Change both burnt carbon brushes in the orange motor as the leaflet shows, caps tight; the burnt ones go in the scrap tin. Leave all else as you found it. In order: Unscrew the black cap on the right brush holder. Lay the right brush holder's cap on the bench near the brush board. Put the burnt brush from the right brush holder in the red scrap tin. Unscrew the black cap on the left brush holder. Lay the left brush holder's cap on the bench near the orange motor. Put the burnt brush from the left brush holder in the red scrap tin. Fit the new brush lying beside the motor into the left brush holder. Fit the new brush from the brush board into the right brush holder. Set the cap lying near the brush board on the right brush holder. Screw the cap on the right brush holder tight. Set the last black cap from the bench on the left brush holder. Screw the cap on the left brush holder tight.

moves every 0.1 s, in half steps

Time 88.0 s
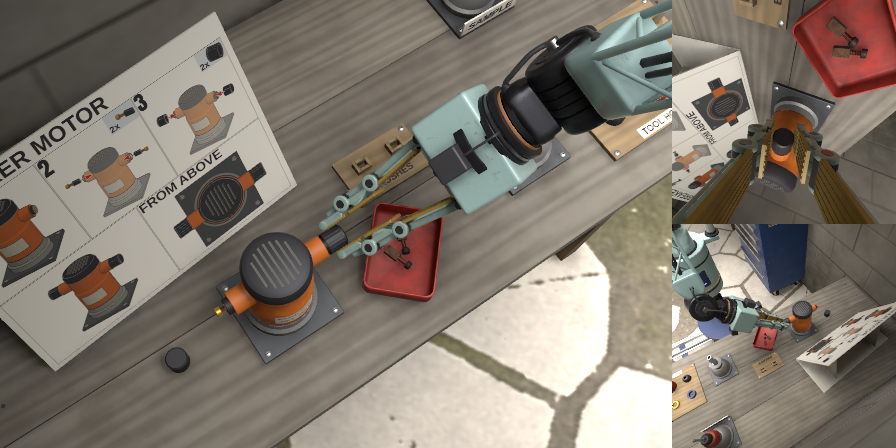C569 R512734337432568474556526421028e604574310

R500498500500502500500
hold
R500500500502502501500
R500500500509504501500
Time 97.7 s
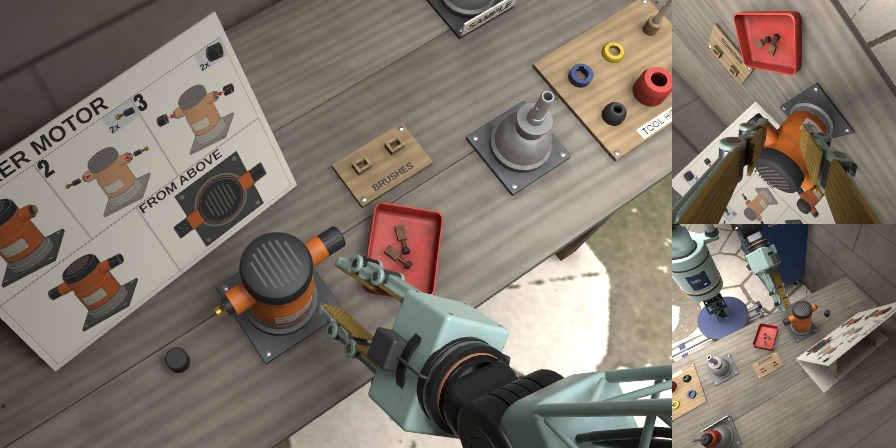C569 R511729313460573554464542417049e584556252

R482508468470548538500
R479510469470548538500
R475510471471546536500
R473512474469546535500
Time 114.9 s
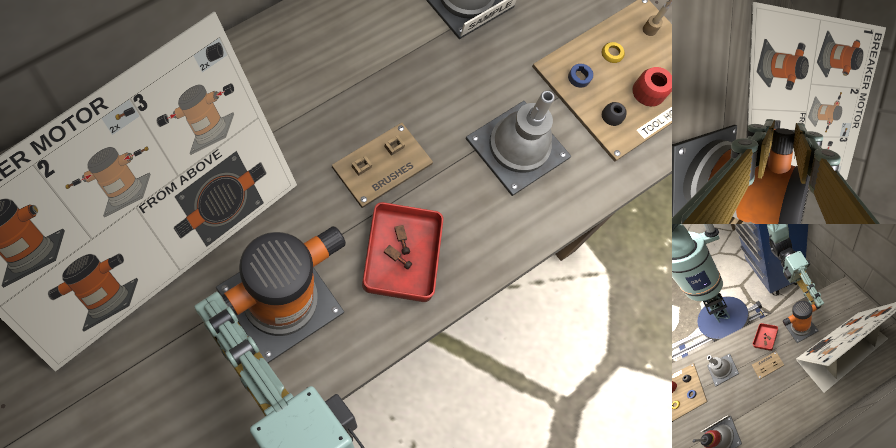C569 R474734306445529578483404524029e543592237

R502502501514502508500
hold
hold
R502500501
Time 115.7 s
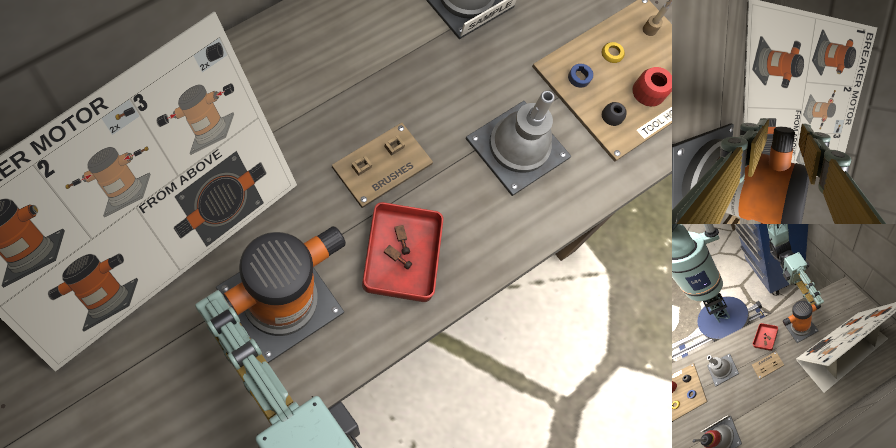C569 R474734306445524580486403520046e539597235

R530476458
R538464446500500500514
R543448437
R542440439
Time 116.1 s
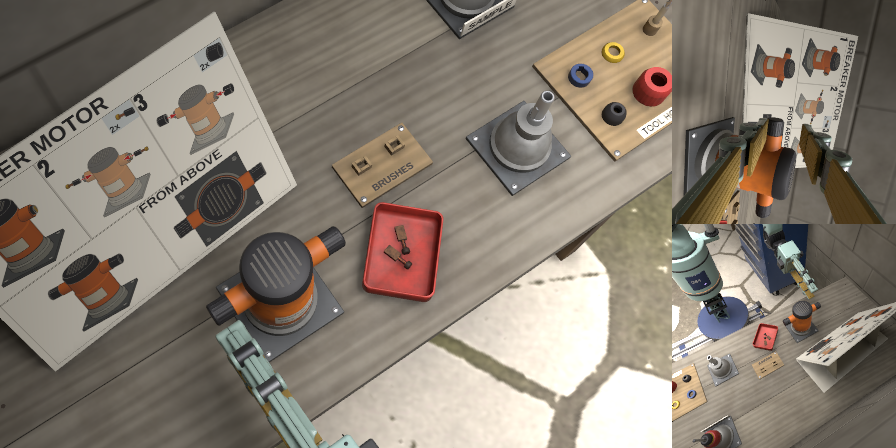C569 R482727295444524579486403520048e544589227

R534448453
R521464469
R508484486
hold
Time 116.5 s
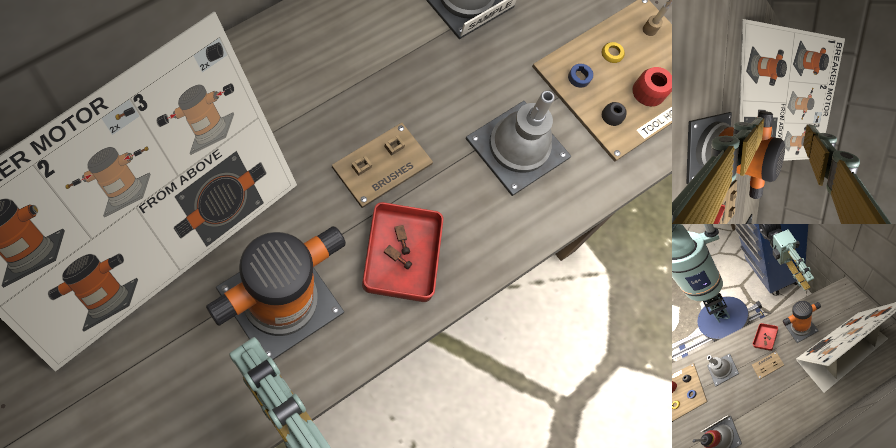C569 R487719287444525579486403520060e550581220

R498500499
hold
hold
hold
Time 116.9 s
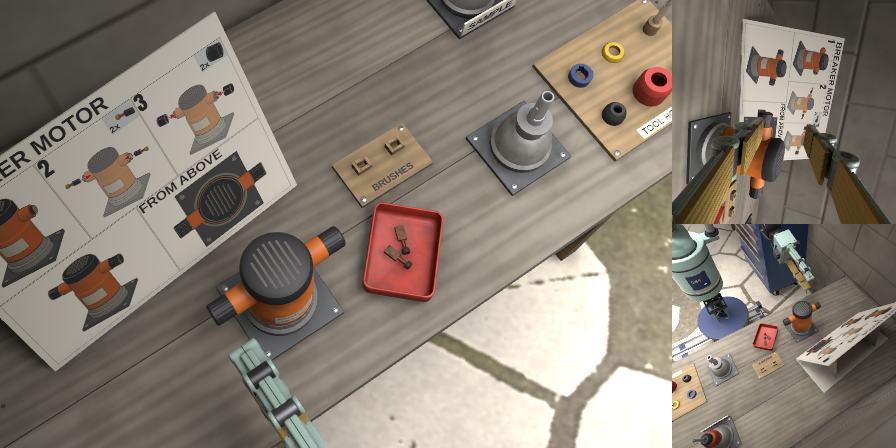C569 R487719287445524580486403520060e550581220

hold
hold
hold
hold
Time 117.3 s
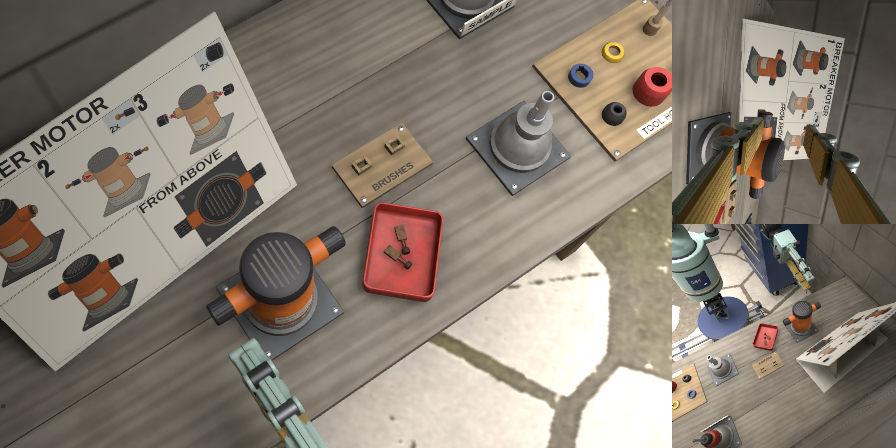C569 R487719287445524580486403520060e550581220

hold
hold
hold
hold
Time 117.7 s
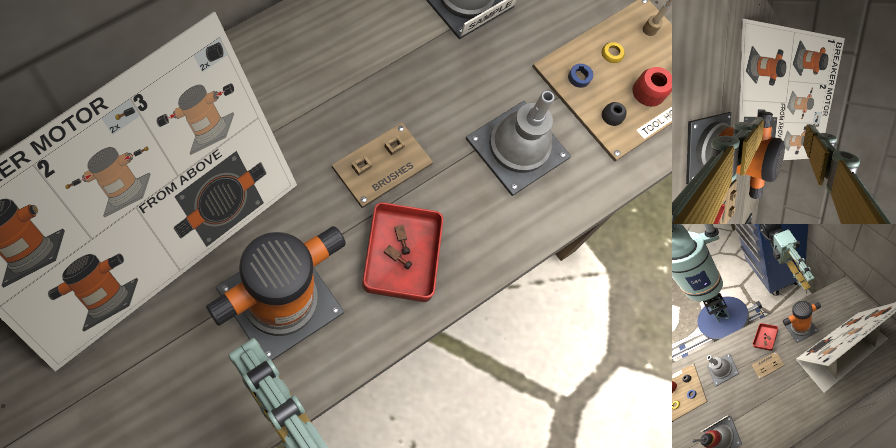C569 R487719287445524580486403520060e550581220

done
